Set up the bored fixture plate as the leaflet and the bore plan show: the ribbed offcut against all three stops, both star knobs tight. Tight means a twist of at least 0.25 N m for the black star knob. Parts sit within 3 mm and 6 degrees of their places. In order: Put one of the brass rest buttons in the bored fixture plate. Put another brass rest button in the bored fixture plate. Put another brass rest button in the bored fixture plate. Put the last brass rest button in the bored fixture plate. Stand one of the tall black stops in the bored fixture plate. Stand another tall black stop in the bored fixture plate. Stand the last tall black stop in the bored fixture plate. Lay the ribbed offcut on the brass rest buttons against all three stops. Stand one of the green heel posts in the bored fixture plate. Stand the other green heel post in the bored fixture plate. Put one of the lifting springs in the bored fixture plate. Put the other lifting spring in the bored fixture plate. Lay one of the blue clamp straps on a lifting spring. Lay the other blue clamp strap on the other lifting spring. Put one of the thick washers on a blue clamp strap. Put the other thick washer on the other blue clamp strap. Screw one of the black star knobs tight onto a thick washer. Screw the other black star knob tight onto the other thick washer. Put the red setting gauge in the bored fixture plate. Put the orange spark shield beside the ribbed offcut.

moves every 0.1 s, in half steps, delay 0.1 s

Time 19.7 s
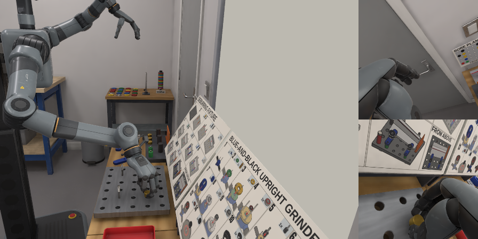C519 R479639445502600497571497429015t517532623i525562624m506564625r486543557e372571447 L430511607500600500409500458096t517513622i529394623m506393625r482393621e352493660

R499508502
R500504500
hold
Rt501514496m500490496
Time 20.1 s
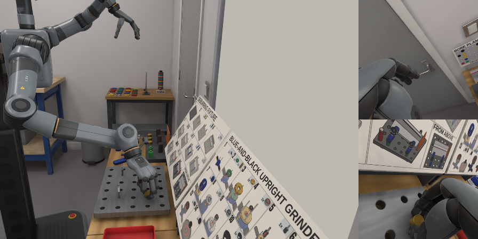C519 R479640445502600497571496430015t516532622i525563624m506564625r486543557e372571448 L430510607500600500409500458096t517513622i529394623m506393625r482393621e352493660

hold
Rt501507498i500496499m500495498
R498502500t501500500i500501500m500500501
Rt500499500m500501500
R500500500t500498500i500501500m500501500
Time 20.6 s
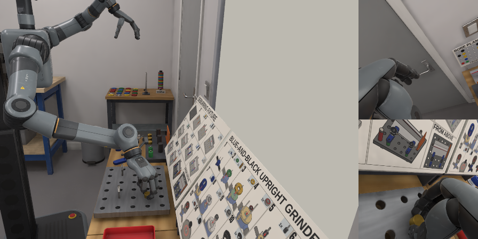C519 R479640445502600497571497430017t517531623i525564624m506566625r486543557e372571447 L430511607500600500409500458096t517513622i529394623m506393625r482393621e352493660

R499488502t500498500i500502500m500502499
R499468506t500497500i500503500m500502499e497486488
R498460527t500497500i500503500m500503499e497486488
R492468560t500497500i500503500r500499502
